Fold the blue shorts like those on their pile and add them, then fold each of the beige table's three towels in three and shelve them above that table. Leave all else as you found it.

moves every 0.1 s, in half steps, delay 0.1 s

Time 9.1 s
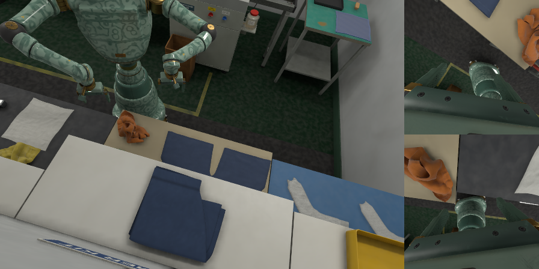C562 R385757429500600500401500489110e322674452 L484749448500600499401500488110e529696505

hold
B500501500
B501505499
L500500502 B502511497
B504516495
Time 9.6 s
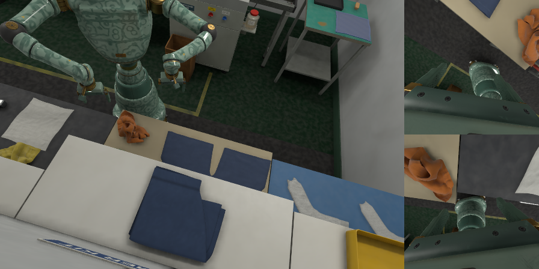C562 R386757429500600500401500489110e323674452 L485749447500600499401500488110e530696505

B505521494
R500498502 B506526493
B507531491
B508536490
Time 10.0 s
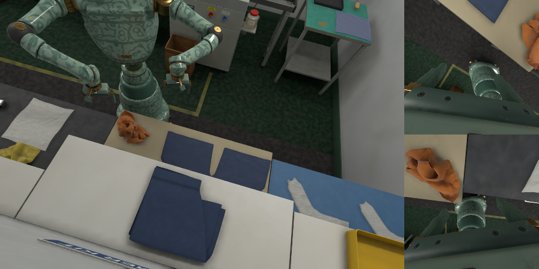C562 R393757429500600500400500491110e330674453 L493749445500600499400500490110e538696502

B509540489
L502500500 B510544487
B511548486
B512552485
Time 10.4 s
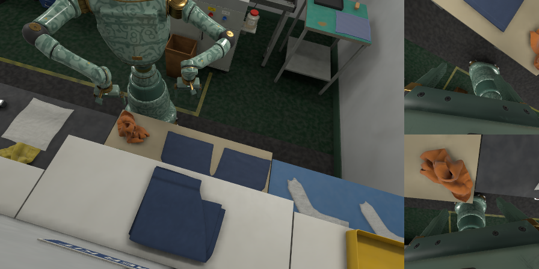C562 R407757427500600500400500495110e344674453 L507749439500600499400500494110e553696495

B513555485
B513559484
B514561483
B515564482
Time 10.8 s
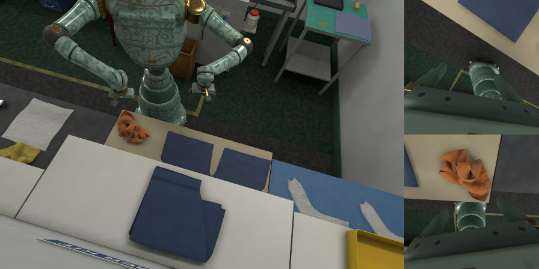C562 R426757424500600500400500499110e364674453 L527749431500600499400500498110e575696485

B515565481
B515567481
B516568481
B516568481
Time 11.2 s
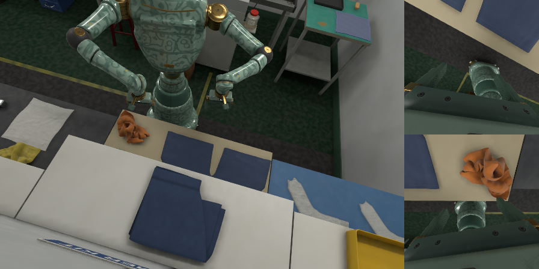C562 R448757419500600500400500505110e387674452 L549749421500600499400500504110e599696472

B516569480
R500500500 B516569481
B516568481
B516567481
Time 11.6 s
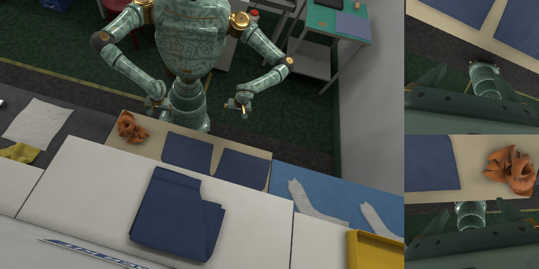C562 R471757412500600500401500511110e412674449 L572749409500600499400500510110e625696457

B516565481
B515564482
B514562483
B514559483
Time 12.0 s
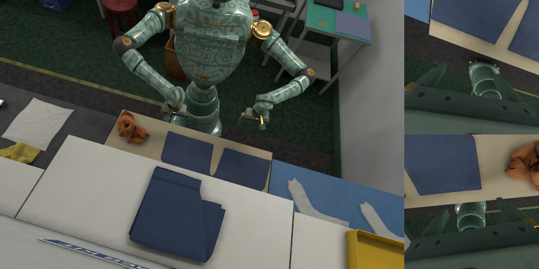C562 R492757405500600500401500516110e435674444 L592749396500600499401500515110e648696441

B513556484
B512553485
B511550486
B510546487
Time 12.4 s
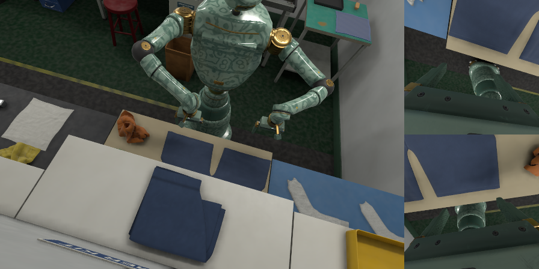C562 R509757398500600500402500521110e455674440 L609749384500600499402500520110e668696426

B509541489
B509537490
B508533491
B506528492
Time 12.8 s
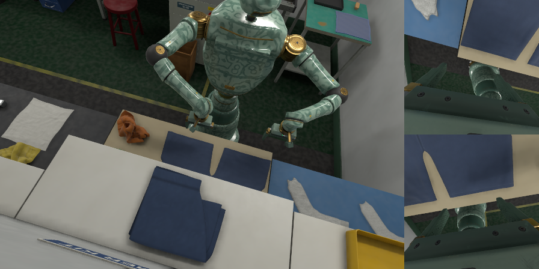C562 R522757392500600500403500524110e470674436 L621749375500600499403500523110e682696414

B505523493
B504517495
B503512497
B501507498
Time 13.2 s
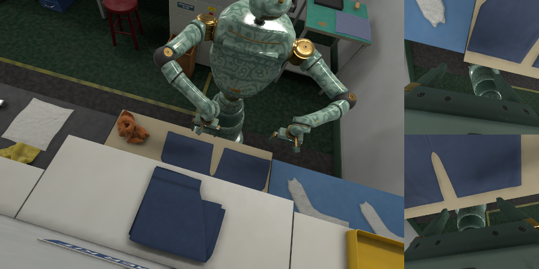C562 R528757389500600500403500526110e478674433 L627749370500600499403500525110e689696407

hold
hold
hold
hold
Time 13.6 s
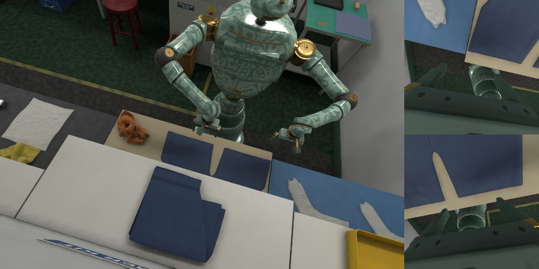C562 R529757389500600500403500526110e479674433 L628749370500600499403500525110e691696406

hold
hold
hold
R492484502498500500500
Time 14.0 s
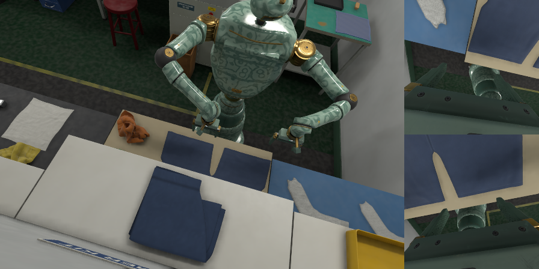C562 R529757389500600500403500526110e479674433 L628749369500600499403500525110e691696406

R485466504494500501500
R474446505490502502500
R468434504490502502500
R463424501488502503500
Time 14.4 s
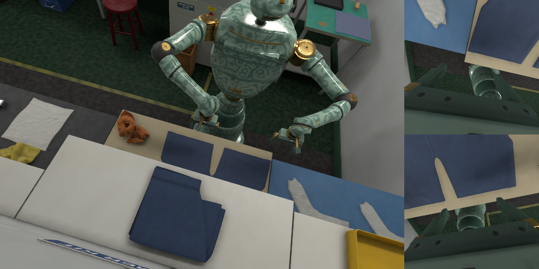C562 R525749389499600495404500527110e476670436 L628749369500600499403500525110e691696406

R463420501487504505500
R463418499487504505500
R462418497487502505500
R464420497486502503500
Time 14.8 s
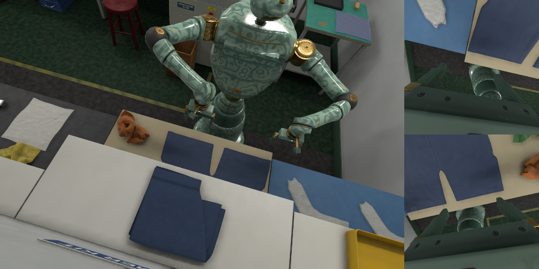C562 R517732389496599486404500529110e470660445 L628749369500600499403500525110e691696406

R466420494488502503500
R467422492489502505500
R468422490487504505500
R470422489487504505500
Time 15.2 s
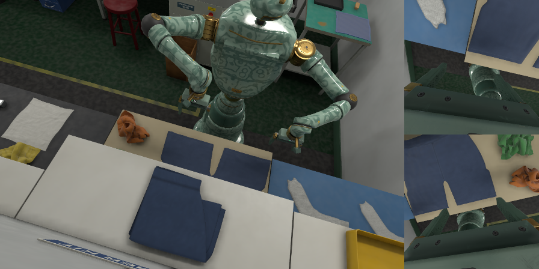C562 R510715388493597477405500530110e466652453 L628749369500600499403500525110e691696406

R470424487487502505500
R471426483485502506500
R469426477485504506500
R470426471485504506500
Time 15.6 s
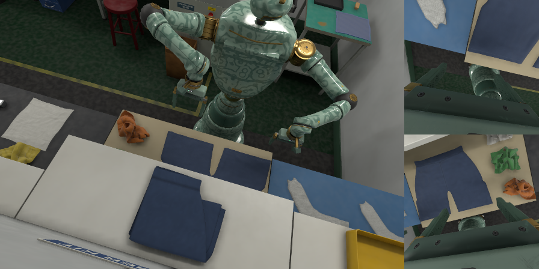C562 R503699384488594466405500532110e465646459 L628749369500600499403500525110e691696406

R470426464485502506500
R469426458485502506500
R468426455485504506500
R469428450485504506500
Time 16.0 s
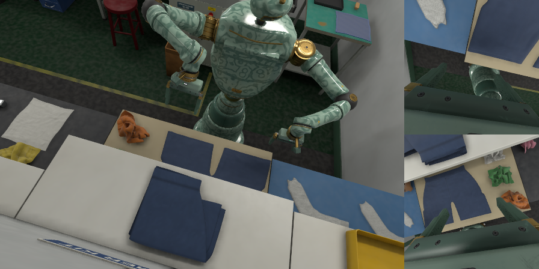C562 R496683376484589457406500534110e467641461 L628749369500600499403500525110e691696406

R470430448485502506500
R473436449485502506500
R476446455487502505500
R480460464490502502500
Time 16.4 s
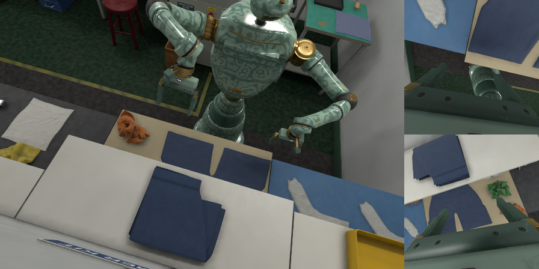C562 R490669365480583449407500536110e472638458 L628749369500600499403500525110e691696406

R487472474492502502500
R495484487
hold
R500498502
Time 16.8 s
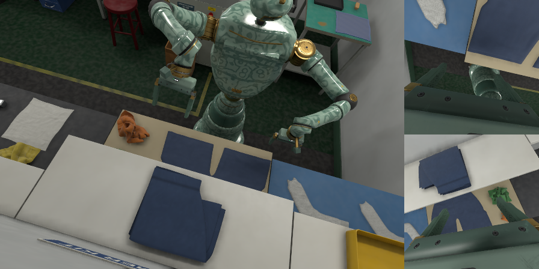C562 R488664360478581446407500537110e475637456 L628749369500600499403500525110e691696406

hold
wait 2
R500500502
R500506500 L500498502
R500512500e498512499 Le501506498
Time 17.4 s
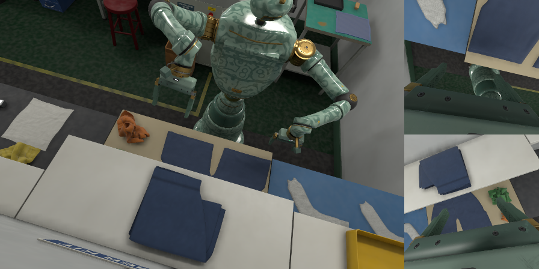C562 R488664360478581445407500537110e475637456 L628749369500600499403500525110e691696406

R500518500e498518499 L500498500e503510495
R500524500e498524499 Le502514493
R500526500e496528499 L500496500e502514493
R500532500e495534497 Le502516493
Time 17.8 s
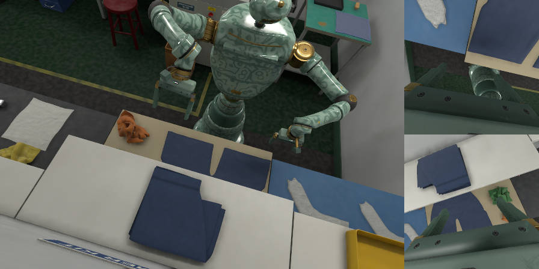C562 R488668360478581445407500537110e474640456 L628749369500600499403500525110e691698406

R498536500e493536496 Le502518491
R498538500e491540496 Le502520491
R500540502e491540496 Le501520489
R500542502e491542496 Le501520489
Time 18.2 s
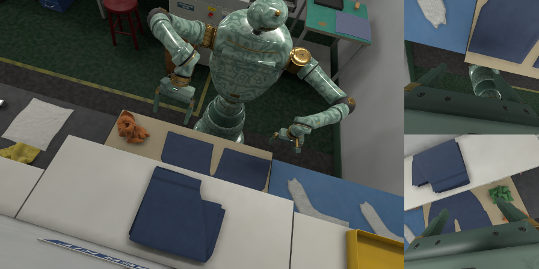C562 R488676360478581445407500537110e472648455 L628749370500600499403500525110e692702404

R500542502e493542496 Le501520489
R500540502e492544494 Le501522487
R500540502e492544494 Le501522487
R500538500e492542494 Le499520488
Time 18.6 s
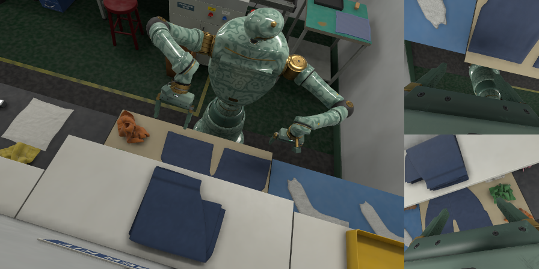C562 R488685360478581445407500537110e471657454 L628749370500600499403500525110e692706402

R500534502e492536494 Le499518490
R500528502e493532496 L500500500e500516492
R500524502e493528498 Le498514492
R500522502e495524497 Le499512494
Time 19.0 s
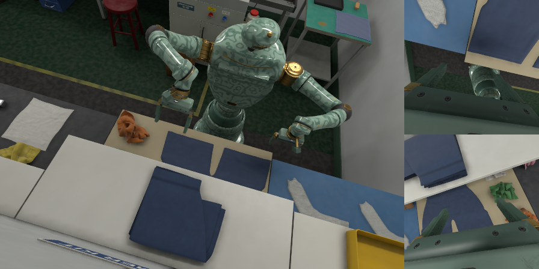C562 R488693360478581445407500537110e469665453 L628748369500600499403500525110e692710400

R500516502e496518499 L500500500
R501508504e496512499 L500502502
hold
hold
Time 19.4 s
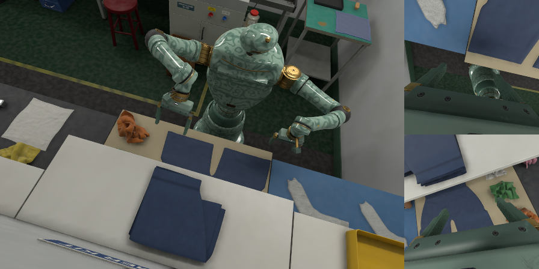C562 R488696360478581445407500537110e468669453 L628749369500600499403500525110e692712399

hold
hold
R499516502 L485502504500502500500
R497532503498502500493 L468502510500504500493
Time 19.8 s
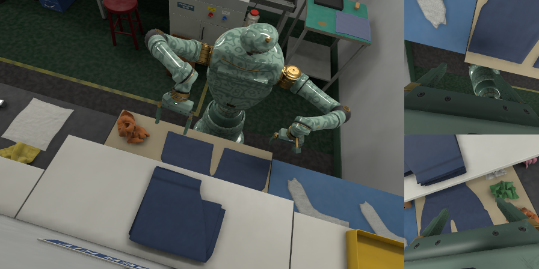C562 R488696360478581445407500537110e468670453 L628749369500600499403500525110e692712399

R492548502498504500500 L448504515500506500500
R490560502498506500489 L435506519500506500495
R492568502497506503500 L427508523500508500500
R494572501497506503495 L422508524500508500495
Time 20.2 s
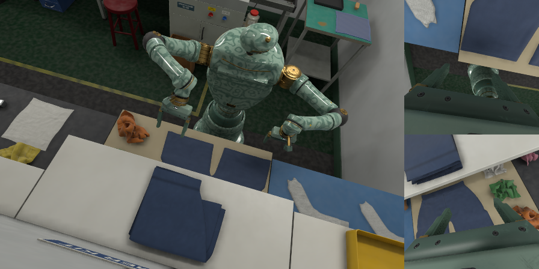C562 R486708361476580445408500540098e463675453 L616750373500600499404500530098e682711391

R494572501498506500500 L420510525500508500500e432504460
R494570501498508500495 L420510525502508500495e428508463
R494568501496508501500 L421510522502508500500
R499562502496506501495 L421510522500510502495
